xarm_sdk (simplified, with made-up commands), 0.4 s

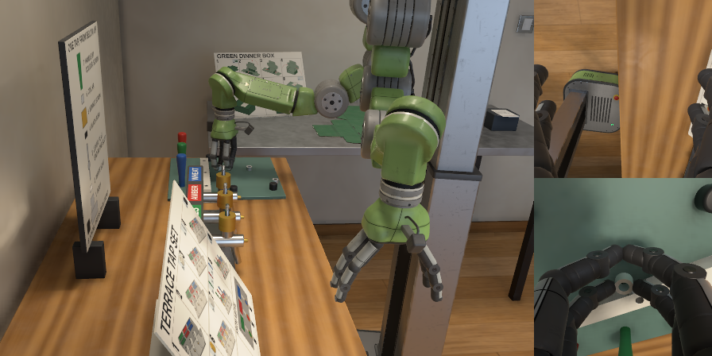R 472 -191 57, 0 0 -100, 19 98 0, 0, tips 19 -6 146, 18 7 146, -18 16 147, -18 -15 147. L 115 596 188, 0 0 -100, 99 13 0, 126, tips 18 74 147, 18 -74 147, -18 -74 147, -18 74 147. Base. Camera 278 1280 648, 4 -92 -39, -100 -6 4
right.set_servo_cartesian([471.8, -191.3, 57.3, -179.9, -0.1, 169.0])
right.set_gripper_position(0)
right.move_thumb(18.6, -6.3, 145.9)
right.move_index(18.4, 6.7, 146.0)
right.move_middle(-18.4, 16.2, 146.6)
right.move_ring(-18.4, -15.1, 146.6)
left.set_servo_cartesian([114.9, 596.2, 188.3, -180.0, -0.1, 97.6])
left.set_gripper_position(850)
left.move_thumb(18.4, 74.0, 146.6)
left.move_index(18.4, -74.1, 146.5)
left.move_middle(-18.4, -74.1, 146.5)
left.move_ring(-18.4, 74.1, 146.5)
base.move(0.0, 0.0, 0.0)

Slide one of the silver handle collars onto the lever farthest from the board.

right.set_servo_cartesian([467.9, -185.5, 64.6, -179.9, -0.3, 169.0])
right.move_thumb(18.7, -4.3, 145.1)
right.move_index(18.4, 3.3, 144.5)
right.move_middle(-18.4, 10.5, 145.0)
right.move_ring(-18.4, -9.9, 144.8)
left.set_servo_cartesian([115.0, 596.0, 188.4, -180.0, -0.1, 97.6])
base.move(0.1, 0.1, 0.0)
